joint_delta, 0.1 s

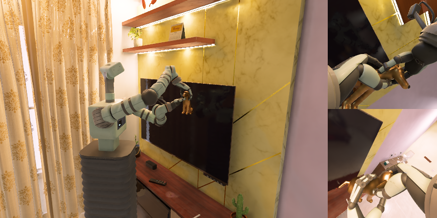R joints 109 30 -54 73 118 -138 141, 514 -6 1481, 9 18 -98, 90 -44 -1, 33, tips 14 19 104, 19 67 108, 4 63 105. L joints 64 15 -47 108 101 108 -55, 515 -5 1480, 81 -44 39, -46 -89 -6, 32, tips 13 -19 104, 16 -62 105, 4 -66 105. Torso joints 448. Camera 497 -1324 1672, -10 98 -20, 100 10 1

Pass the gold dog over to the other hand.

R499502501504499501501485t500514497i499498500m500488496 L499500500502499502498485t504466485i500526492m500512497
